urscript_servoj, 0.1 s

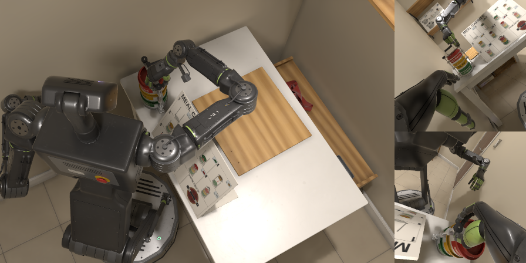R joints 88 40 -99 100 123 -64 -70, 394 -84 225, -1 0 -100, -48 88 1, 19, tips 14 30 124, 23 63 125, 6 64 126, -10 43 56, -22 42 51. L joints -34 12 38 132 86 -85 -66, 233 252 144, 21 -31 -93, -55 75 -37, 96, tips 15 12 123, 21 -106 124, 4 -106 125, -13 -107 122, -28 -104 102. Torso joints 471. Base. Camera -356 -372 1650, 39 6 -92, 24 -97 4
servoj([1.5413, 0.7006, -1.7233, 1.7377, 2.1383, -1.1200, -1.2249]) # right
rq_move(205) # right
set_thumb([0.014, 0.030, 0.124]) # right
set_index([0.023, 0.063, 0.125]) # right
set_middle([0.006, 0.064, 0.126]) # right
set_ring([-0.010, 0.043, 0.056]) # right
set_little([-0.022, 0.042, 0.051]) # right
servoj([-0.6011, 0.2133, 0.6644, 2.3088, 1.4990, -1.4802, -1.1538]) # left
rq_move(0) # left
set_thumb([0.015, 0.012, 0.123]) # left
set_index([0.021, -0.106, 0.124]) # left
set_middle([0.004, -0.106, 0.125]) # left
set_ring([-0.013, -0.107, 0.122]) # left
set_little([-0.028, -0.104, 0.102]) # left
set_torso([0.471])
set_base([0.000, 0.000, 0.0000])

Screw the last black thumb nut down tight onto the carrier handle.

servoj([1.5413, 0.7011, -1.7226, 1.7373, 2.1378, -1.1215, -1.2271]) # right
rq_move(200) # right
set_thumb([0.013, 0.028, 0.124]) # right
set_index([0.024, 0.065, 0.125]) # right
set_middle([0.006, 0.066, 0.126]) # right
set_ring([-0.010, 0.042, 0.056]) # right
set_little([-0.021, 0.041, 0.051]) # right
set_base([0.000, 0.000, -0.0001])
